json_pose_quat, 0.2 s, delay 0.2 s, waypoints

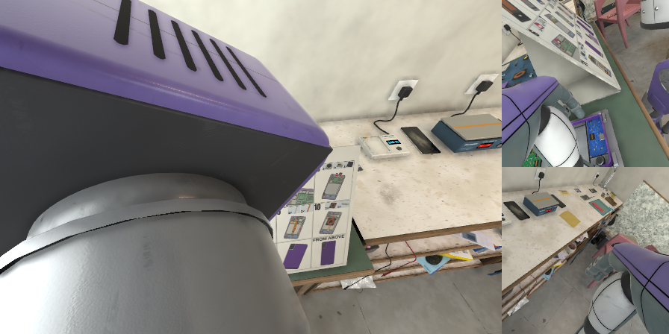R 355 -11 1266, 0 0 -100, 100 0 0, 96, tips 15 -12 123, 21 106 124, 4 106 125, -13 107 122. L -154 299 899, 3 -16 -99, -100 3 -3, 47, tips 15 -4 123, 15 -89 124, 6 -43 74, -10 -40 66. Base. Head 70 50. Camera 65 73 1398, 22 61 -76, 94 -34 0
{"right": {"position": [0.355, -0.011, 1.266], "rotation": [0.001, -0.707, -0.707, -0.001], "gripper": 0.096, "thumb": [0.015, -0.012, 0.123], "index": [0.021, 0.106, 0.124], "middle": [0.004, 0.106, 0.125], "ring": [-0.013, 0.107, 0.122]}, "left": {"position": [-0.154, 0.299, 0.899], "rotation": [0.047, 0.692, -0.717, 0.069], "gripper": 0.047, "thumb": [0.015, -0.004, 0.123], "index": [0.015, -0.089, 0.124], "middle": [0.006, -0.043, 0.074], "ring": [-0.010, -0.040, 0.066]}, "base": [0.000, 0.000, 0.000], "head": [1.226, 0.867]}

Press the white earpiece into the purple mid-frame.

{"right": {"position": [0.354, -0.011, 1.266], "rotation": [0.000, -0.707, -0.707, 0.000]}, "left": {"position": [-0.140, 0.298, 0.899], "rotation": [0.034, 0.709, -0.697, 0.102], "ring": [-0.010, -0.040, 0.065]}}
